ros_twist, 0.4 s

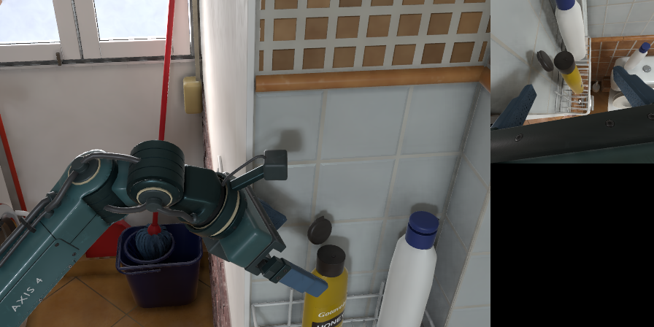R 322 -157 1427, 61 -38 -70, -53 -85 0, 110. Camera -112 -422 1917, 64 50 -58, 62 -78 1

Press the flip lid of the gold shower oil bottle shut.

twist: {linear: {x: 0.027, y: -0.015, z: 0.001}, angular: {x: 0.00, y: 0.00, z: 0.00}}
gripper: {position: 0.110}
